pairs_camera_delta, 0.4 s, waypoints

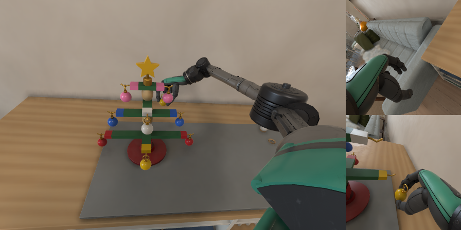R -40 -62 710, -37 87 34, -88 -44 17, 27, tips 14 25 124, 23 67 125, 6 67 125, -10 42 57, -22 42 52. L -599 211 188, -10 80 59, 92 30 -25, 48, tips 15 -15 124, 24 -78 125, 6 -78 125, -10 -40 66, -21 -39 60. Base. Head -40 30. Camera 524, 10 -80 -59

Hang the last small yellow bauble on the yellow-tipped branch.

R: position x=-63 y=+3 z=+9 rotation rx=-2.3 ry=+7.3 rz=+4.8 grip=-15 thumb thumb_x=+1 thumb_y=+8 thumb_z=-2 index index_x=+0 index_y=-3 index_z=-1 middle middle_x=+0 middle_y=-4 middle_z=-1 ring ring_x=+0 ring_y=+0 ring_z=+0 little little_x=+1 little_y=-1 little_z=+1 | L: position x=+0 y=+0 z=+0 thumb thumb_x=+0 thumb_y=+0 thumb_z=+0 index index_x=+0 index_y=+0 index_z=+0 middle middle_x=+0 middle_y=+0 middle_z=+0 ring ring_x=+0 ring_y=+0 ring_z=+0 little little_x=+1 little_y=+0 little_z=-1 | base forward=+0 left=+0 turn_left=+0.0
